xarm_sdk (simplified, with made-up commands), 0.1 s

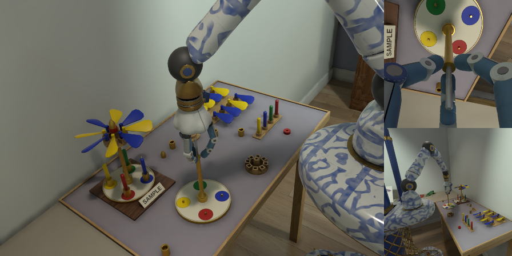R 403 277 178, 0 -1 -100, -99 11 -1, 15, tips 0 -14 147, 14 8 146, -13 8 146. Base. Camera -123 721 761, 62 -52 -59, -69 -71 -10
arm.set_servo_cartesian([402.5, 277.0, 178.2, -179.7, -0.4, -96.1])
arm.set_gripper_position(90)
arm.move_thumb(0.0, -14.3, 146.9)
arm.move_index(14.4, 8.4, 146.5)
arm.move_middle(-13.4, 7.8, 146.5)
base.move(0.0, 0.0, 0.0)

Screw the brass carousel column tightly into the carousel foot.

arm.set_servo_cartesian([402.0, 277.1, 177.9, -179.7, -0.4, -96.4])
arm.set_gripper_position(0)
arm.move_thumb(0.0, -9.3, 143.5)
arm.move_index(4.7, 2.7, 142.3)
arm.move_middle(-5.7, 3.4, 142.1)
